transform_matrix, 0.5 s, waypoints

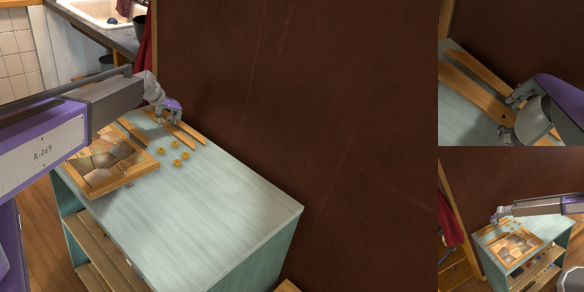R 647 618 31, 0 0 -100, 97 24 0, 39, tips 15 20 122, 24 75 123, 6 74 123, -9 31 78, -19 32 70. Base. Camera 215 -376 719, 46 67 -58, 86 -50 10
matrix: -0.238 0.971 0.000 0.647 0.971 0.238 -0.002 0.618 -0.002 -0.001 -1.000 0.031; gripper: 0.039; thumb: 0.015 0.020 0.122; index: 0.024 0.075 0.123; middle: 0.006 0.074 0.123; ring: -0.009 0.031 0.078; little: -0.019 0.032 0.070
base: 0.000 0.000 0.000

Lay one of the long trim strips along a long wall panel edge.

matrix: -0.238 0.971 0.000 0.647 0.971 0.238 -0.003 0.619 -0.002 -0.001 -1.000 0.016; gripper: 0.040; index: 0.024 0.074 0.123; ring: -0.009 0.031 0.077; little: -0.018 0.032 0.071
